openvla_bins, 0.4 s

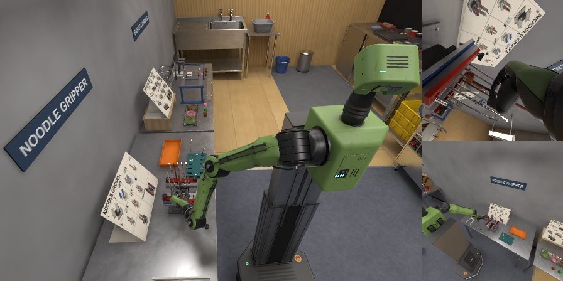R -159 249 1206, 5 -64 77, -100 -2 5, 0, tips 18 37 106, 19 53 108, 7 45 64, -10 42 57. Base. Camera 1973, -2 -76 -65

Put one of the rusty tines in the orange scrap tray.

97 152 97 112 115 118 0 128 128 128 128 128 128 128 128 128 128 128 128 128 128 128
